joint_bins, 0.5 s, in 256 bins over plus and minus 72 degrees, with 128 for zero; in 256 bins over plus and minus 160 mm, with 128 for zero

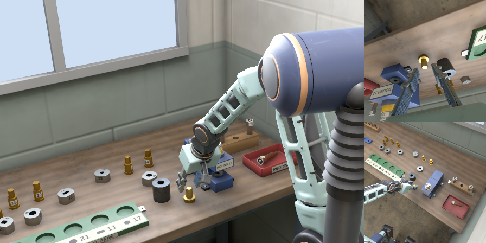R joints 2 16 -3 120 -14 14 19, 567 -67 64, 50 -12 -86, 21 98 -1, 42. Torso joints 269. Base. Camera -434 692 862, 73 -54 -43, -61 -79 -4

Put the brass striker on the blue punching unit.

126 132 125 129 126 123 130 78 128 128 128 128
